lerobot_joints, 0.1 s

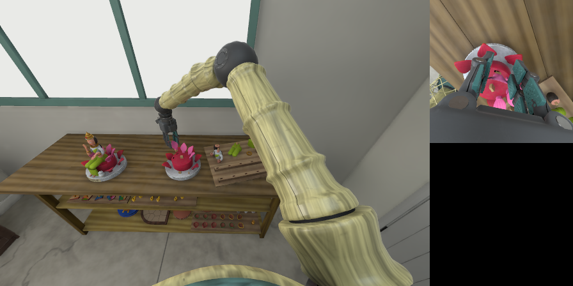R joints 118 3 30 70 -33 -60 7, 901 -25 143, -4 -2 -100, 42 -91 1, 37. Torso joints 640. Base. Head -19 38. Camera 132 -28 701, 75 -26 -61, -32 -95 0
{"j1.pos": 118.5, "j2.pos": 2.6, "j3.pos": 29.6, "j4.pos": 69.7, "j5.pos": -32.6, "j6.pos": -59.7, "j7.pos": 7.5, "grip.pos": 33, "t1.pos": 639.9, "forward.pos": 0.0, "left.pos": 0.0, "turn_left.pos": 0.0, "pan.pos": -18.8, "tilt.pos": 37.8}

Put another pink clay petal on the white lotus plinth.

{"j1.pos": 118.2, "j2.pos": 2.5, "j3.pos": 29.5, "j4.pos": 69.7, "j5.pos": -32.6, "j6.pos": -59.2, "j7.pos": 7.5, "grip.pos": 24, "t1.pos": 640.0, "forward.pos": 0.0, "left.pos": 0.0, "turn_left.pos": 0.0, "pan.pos": -18.8, "tilt.pos": 37.8}
